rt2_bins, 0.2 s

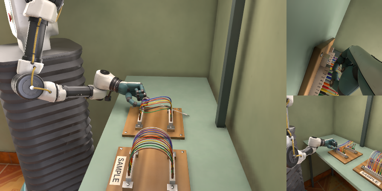R 268 -431 38, -8 -94 -34, 100 -9 -1, 0, tips 15 37 105, 19 52 108, 7 45 62, -10 44 56, -22 42 51. Base. Camera -227 -1154 513, 51 74 -44, 82 -57 -1

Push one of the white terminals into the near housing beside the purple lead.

0 128 128 133 130 127 128 245 128 124 128 127 133 128 128 128 129 128 128 128 128 128 128 128 128 128
